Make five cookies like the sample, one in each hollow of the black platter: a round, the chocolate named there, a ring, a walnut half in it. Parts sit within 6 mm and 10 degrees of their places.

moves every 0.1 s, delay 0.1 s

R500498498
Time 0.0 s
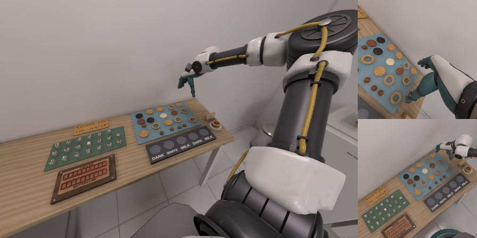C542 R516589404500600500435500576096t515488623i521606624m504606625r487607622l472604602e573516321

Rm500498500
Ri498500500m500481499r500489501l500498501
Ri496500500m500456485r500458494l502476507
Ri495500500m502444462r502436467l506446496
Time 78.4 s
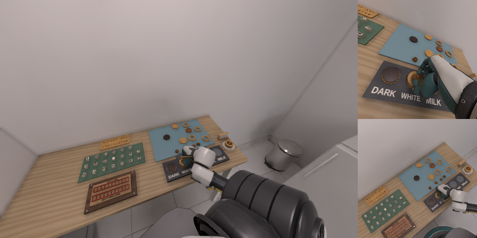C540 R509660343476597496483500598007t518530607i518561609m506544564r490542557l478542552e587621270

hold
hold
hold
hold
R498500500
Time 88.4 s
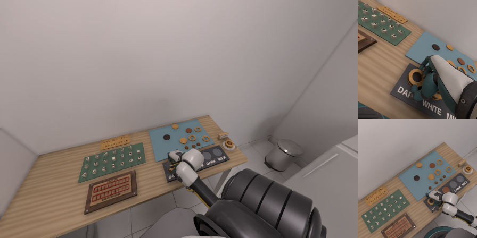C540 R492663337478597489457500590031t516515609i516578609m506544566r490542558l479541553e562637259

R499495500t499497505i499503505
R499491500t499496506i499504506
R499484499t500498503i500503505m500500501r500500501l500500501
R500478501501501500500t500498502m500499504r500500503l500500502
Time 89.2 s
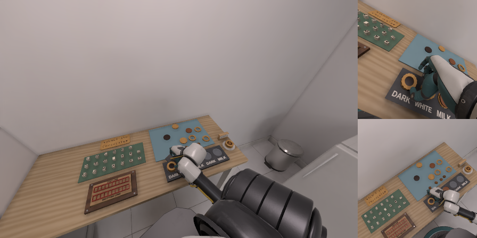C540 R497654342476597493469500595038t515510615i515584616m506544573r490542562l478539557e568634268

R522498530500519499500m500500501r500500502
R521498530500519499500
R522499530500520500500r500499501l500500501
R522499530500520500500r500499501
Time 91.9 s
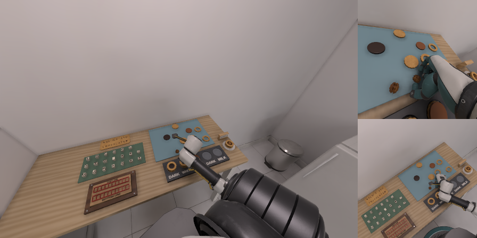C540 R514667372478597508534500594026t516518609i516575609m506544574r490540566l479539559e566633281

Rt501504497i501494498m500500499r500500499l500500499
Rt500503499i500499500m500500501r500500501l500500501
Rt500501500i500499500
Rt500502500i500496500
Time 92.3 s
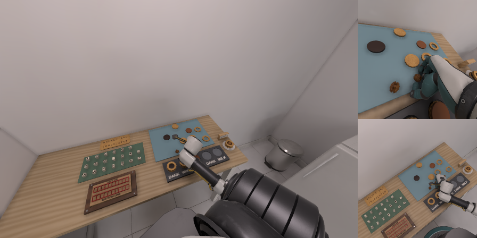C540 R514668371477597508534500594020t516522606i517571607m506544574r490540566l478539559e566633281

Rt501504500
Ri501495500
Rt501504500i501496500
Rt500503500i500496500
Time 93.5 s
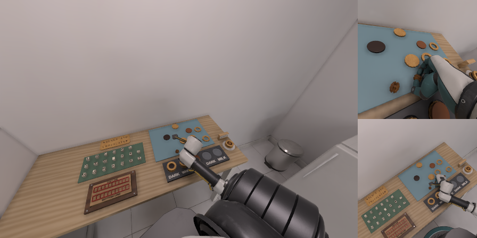C540 R514668371477597508534500594008t518529606i518561608m506544573r490540565l479539559e566633281

R499496500500499500500t500504499m500500497r500500497
R499492500i500495498m500500497r500500497l500500498
R500487499t499503498m500500497l500500498
R499487499501500499500m500500497r500500497l500500498
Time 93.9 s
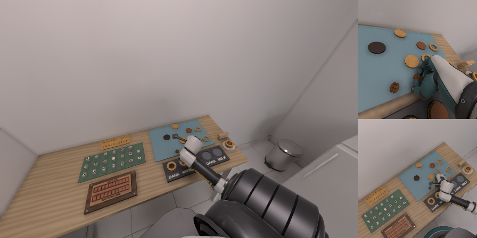C540 R514665371477597508533500594007t518530607i518561608m507544569r490540561l479540555e568632282

Rm500500497l500501498
R499497500500500500500
Rm500501497r500501498l500501498
hold
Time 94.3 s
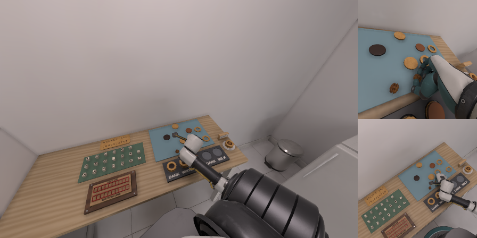C540 R514663372477597508533500594007t518530607i518561608m507544566r490540559l479541553e568632283

R498498499500499500500
R497493496500496500500r499501499
R495486493500493500500
R492480488500489500500
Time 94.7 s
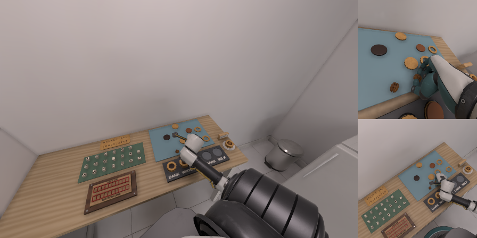C540 R514661370477597507529500596008t518530607i518561608m507545564r490542557l478541552e570631283

R488477483500485499500
R483481476500482500500
R479488471500481500500
R477495468500481500500
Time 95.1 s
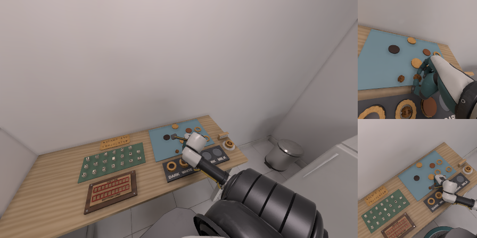C540 R509654363476597503509499600008t518531607i518561608m507545564r490542557l478541552e575628283

R476498467500480500500
R476499467499480500500
R477499468499481500500
R478500470500482500500
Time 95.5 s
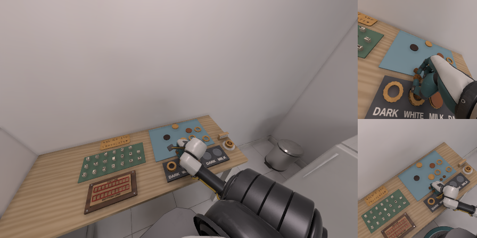C540 R500654349476597496481500598008t518531607i518561608m507545564r490542557l478541552e571632275

R480502473500483500500
R483506477500486500500
R487510482499488500500
R492512489499490500500
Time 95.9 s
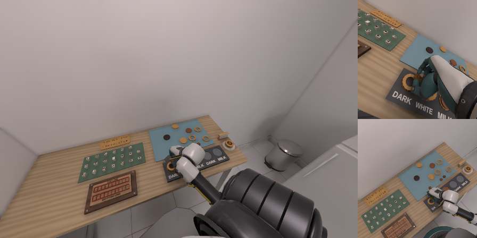C540 R493656339478597491460499592008t518531607i518561608m507545564r490542557l478541552e563636265

R495513495500492500500
R497511498
R498509499
R499504499
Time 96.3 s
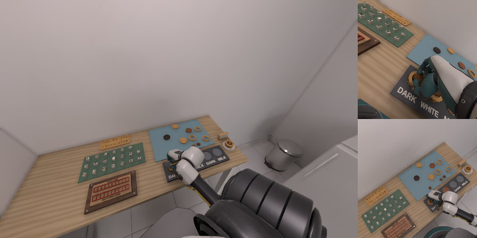C540 R491661337479597489452500588008t518531607i518561608m507545564r490542557l478541552e562637262

hold
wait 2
Rt499501499i500497499
R499498500t501500500i500499500
R499496500t500498500i500502500
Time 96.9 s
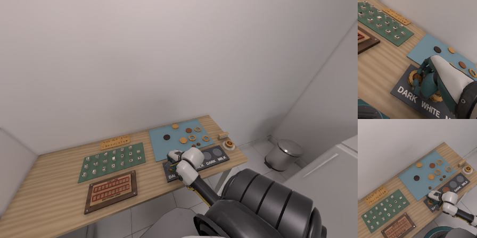C540 R492662336479597489452500588008t518531607i518561608m507545564r490542557l478541552e563637261

R498493500t500495501i500505500
R498486500t499492501i499509499m500499503r500500502l500500502
R499478500499500500500t499495500m500499505r500498503
R499475500t499498499m500500506r500499506l501498505
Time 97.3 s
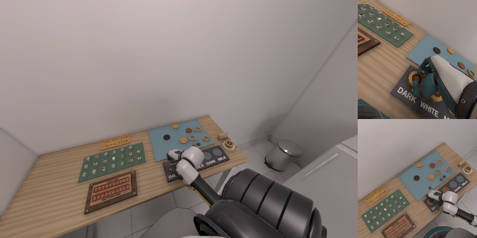C540 R491659337479597489452500588014t518526608i518566608m507545565r490542558l478541552e563637262

R499475500i500501500m500500506l501499504
R498479500m500500505r500500504l500500503
R498484499l500500502
R498491499r500500502
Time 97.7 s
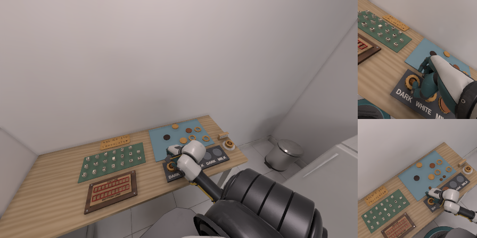C540 R492649337479597488452500588018t517524607i517570608m507544573r490540564l478540558e565636269

Rm500500501r500500502
Rl501500501
hold
hold
B501501497
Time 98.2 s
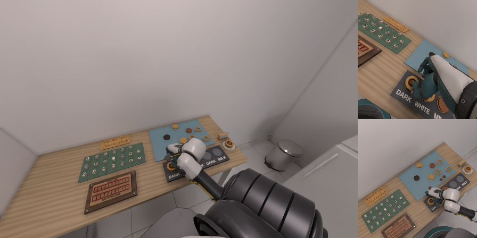C540 R492648337479597488452500588018t517524607i517570608m507544574r490540566l479539559e565635270

B503502487
B506504472
B509507458
B513509447
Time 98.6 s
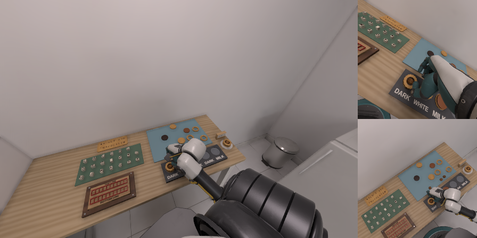C540 R491648336479597488452500588018t517524607i517570608m507544574r490540566l479539559e564636270

B515510438
B516511431
B517511428
B517511427
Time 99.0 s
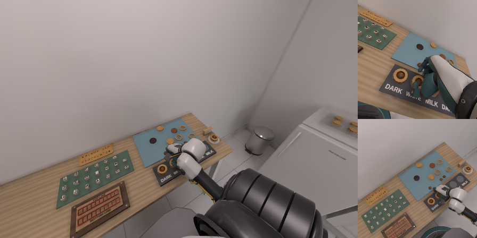C540 R492648337479597488452500588018t517524607i517570608m507544574r490540566l479539559e565635268

B516510431
B514509439
B512508447
B509507459
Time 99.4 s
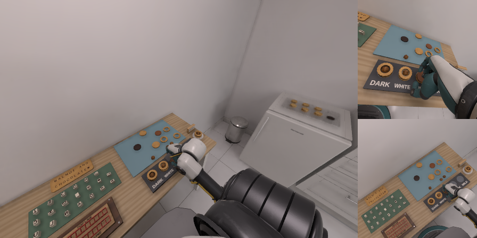C540 R492648337479597488452500588018t517524607i517570608m507544574r490540566l479539559e566635269

B506505472
B503502486
hold
hold
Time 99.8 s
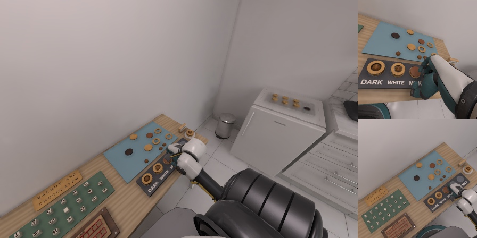C540 R492648337479597488452500588018t517524607i517570608m507544574r490540566l479539559e566635270

hold
hold
hold
R492501505500498500500t499493500i499508500
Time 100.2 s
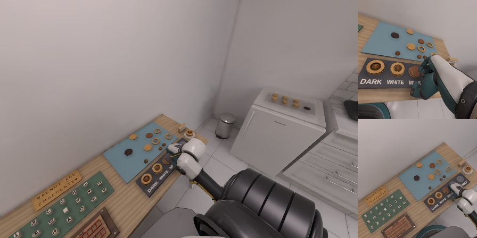C540 R492648337479597488452500588018t517524607i517570608m507544574r490540566l479539559e565635270

R486503511500496500500t498487507i498514508
R478505518500493500500
R472507523500491500500
R466509528500489500500t499497503
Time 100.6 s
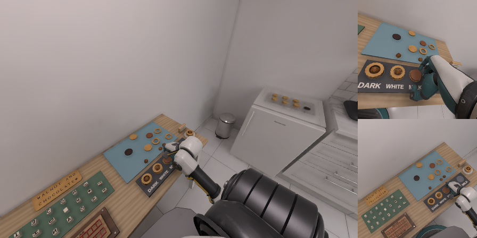C540 R485650342480597486446500584036t515512613i515583615m507544574r490540566l479539559e555638276

R462510531501488500500t499498502
R460510533501487500500t500499501
R460510533501487500500
R461509532501487500500
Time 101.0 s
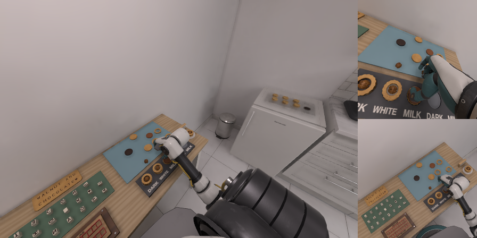C540 R471654354483597483432501574039t514510615i515584616m507544574r490540566l479539559e536638287

R463509530500488500500
R469507526500490500500
R474506522501492500500
R481504516501494501500
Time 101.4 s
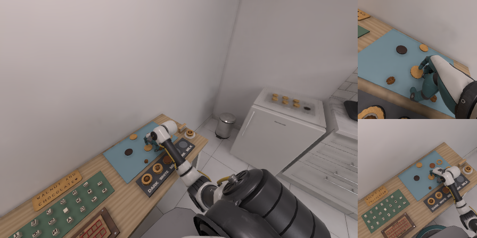C540 R457658366486597480421501561039t515510615i515584616m507544574r490540566l479539559e522633298

R486502511501495501500
R493500504
hold
hold
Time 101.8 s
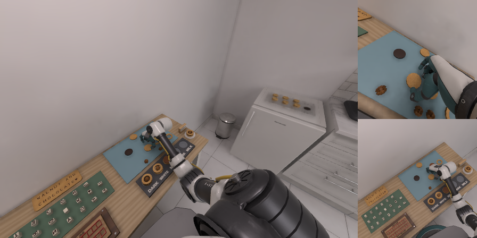C540 R452660370486597480417500556039t515510615i515584616m507544574r490540566l479539559e518631301

hold
hold
hold
R501499499
hold
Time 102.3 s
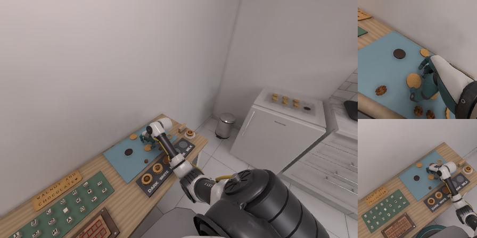C540 R452660370486597480418500557039t515510615i515584616m507544574r490540566l479539559e519631301

hold
hold
R501506498
R501514498
R501515498
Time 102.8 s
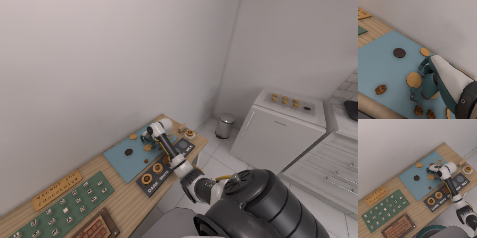C540 R452663370486597480418500557039t515510615i515584616m507544574r490540566l479539559e519632300

R500509499
hold
R500500498
hold
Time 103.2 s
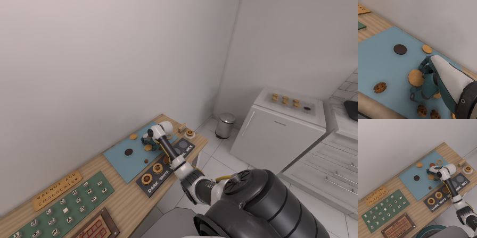C540 R453666370486597480418500557039t515510615i515584616m507544574r490540566l479539559e519632299

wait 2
R500504499t501505493i501495493
R499508499
R499508499t501505493i501495493
Rt499500501i499500500
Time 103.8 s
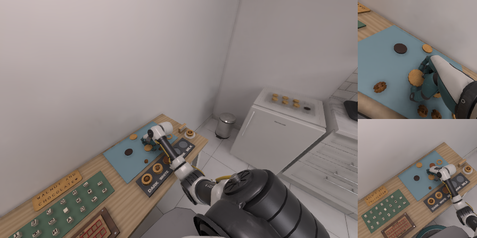C540 R452668370486597480418500557033t516514608i516580609m507544574r490540566l479539559e519632299

Rt499502503i500497502m500500499r500500498l500500499
R500500499501500499500i500496502m500500497r500500497l500500497
R500499499t499504500i501495498
R500498499m500500497r500500497
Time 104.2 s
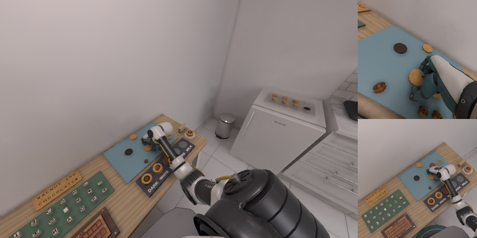C540 R452667371487597481418500557032t516514610i516580611m507544572r490540564l479539557e518632299

R500492499m500500497r500500497l501501498
R500486499m500500497l501501498
R500488499m500500497r500501497l500501498
hold
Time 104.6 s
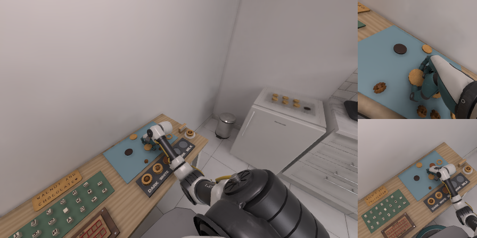C540 R452665370487597481418500557032t515514609i516579609m507544569r490540561l479540555e519632299

R500497498m500500498l500500498
hold
hold
R506492500
